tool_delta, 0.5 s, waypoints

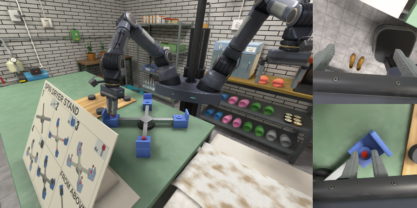R -202 350 561, -10 98 -15, -82 0 57, 24. L 473 182 527, 0 100 0, -92 0 39, 110. Base. Camera 1250, 1 48 88, 100 -2 0

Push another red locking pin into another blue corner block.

R535582466500500500503 L500500500500500500500 B500500500
